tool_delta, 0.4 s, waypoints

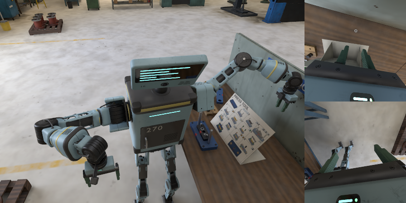R -210 772 469, 0 100 0, -96 0 -26, 110. L 817 778 973, 0 100 0, 16 0 -99, 39. Base. Camera 1087, 0 60 80, 100 0 0

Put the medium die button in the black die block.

R499502500500500500500 L498500499500500500501 B507516500
